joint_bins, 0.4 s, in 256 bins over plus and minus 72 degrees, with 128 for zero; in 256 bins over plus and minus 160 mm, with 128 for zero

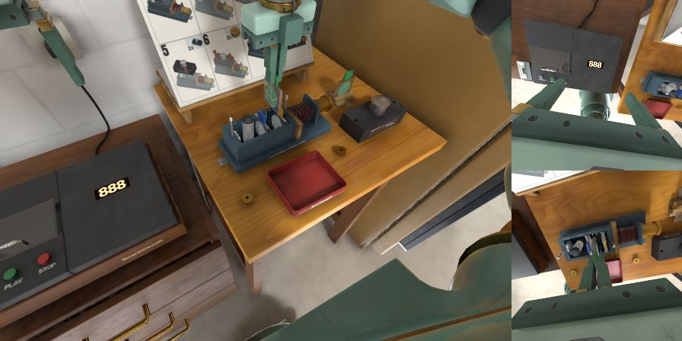R joints 113 48 -89 97 139 -120 -93, 535 -252 189, 1 1 -100, 6 -100 -1, 5. L joints 120 23 -86 78 151 -130 105, 557 114 265, 0 0 -100, 0 -100 0, 110. Torso joints 231. Base. Camera 179 -33 455, 52 -26 -81, -45 -89 0

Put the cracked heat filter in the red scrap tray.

141 125 116 142 135 117 149 1 128 128 128 128 128 128 128 255 128 128 128 128
